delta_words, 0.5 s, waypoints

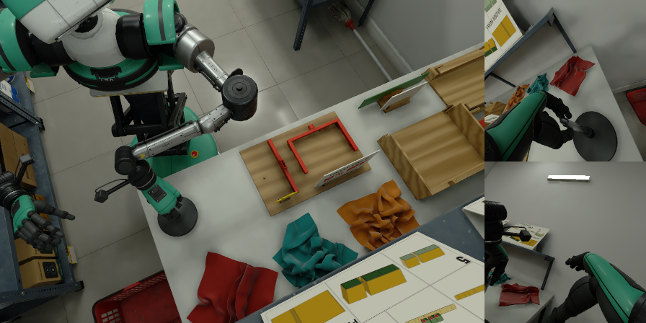R -469 747 82, 78 52 -35, 31 -80 -52, 96, tips 15 -12 123, 21 106 124, 4 106 125, -13 107 122, -28 104 102. L -224 837 142, 0 100 -1, -71 1 70, 15, tips 14 -31 124, 23 -61 125, 7 -61 125, -10 -40 66, -21 -39 60. Base. Camera 1791, 0 94 33, 100 0 0

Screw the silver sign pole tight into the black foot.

R right 0t500500500i500500500m500500500r500500500 L up 1 ccw 12 close 15t502488496i499503498m499503497r500500494l501499495 B500500500
